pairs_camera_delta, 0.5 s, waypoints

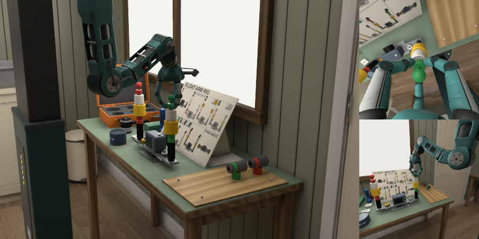R -32 -56 1635, -1 96 26, -42 24 -87, 22, tips 0 -19 151, 17 10 151, -17 10 151. Base. Camera 635, 0 -96 -27

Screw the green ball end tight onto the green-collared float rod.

position x=+0 y=+0 z=+0 rotation rx=+0.1 ry=-32.9 rz=-9.2 grip=+4 thumb thumb_x=+0 thumb_y=-1 thumb_z=+0 index index_x=+2 index_y=+1 index_z=+0 middle middle_x=-1 middle_y=+0 middle_z=+0 | base forward=+0 left=+0 turn_left=+0.0
